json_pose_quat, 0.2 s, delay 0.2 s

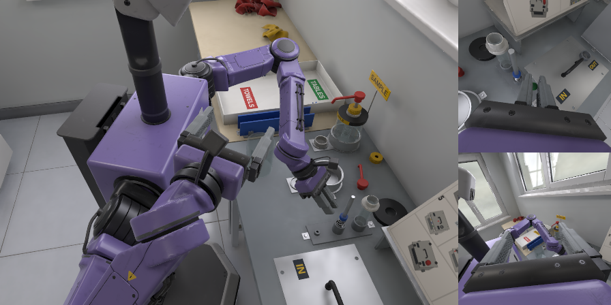R 271 -147 598, 18 98 -7, 98 -18 -7, 94. L 507 46 160, 66 -30 -69, -41 -91 0, 15. Base. Camera 346 -527 962, -15 66 -74, 97 23 0
{"right": {"position": [0.271, -0.147, 0.598], "rotation": [0.455, -0.577, -0.449, -0.509], "gripper": 0.094}, "left": {"position": [0.507, 0.046, 0.160], "rotation": [0.083, 0.900, -0.191, 0.383], "gripper": 0.015}, "base": [0.000, 0.000, 0.000]}

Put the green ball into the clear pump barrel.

{"right": {"position": [0.270, -0.146, 0.598]}, "left": {"position": [0.547, 0.063, 0.249], "rotation": [0.083, 0.900, -0.192, 0.383], "gripper": 0.011}}
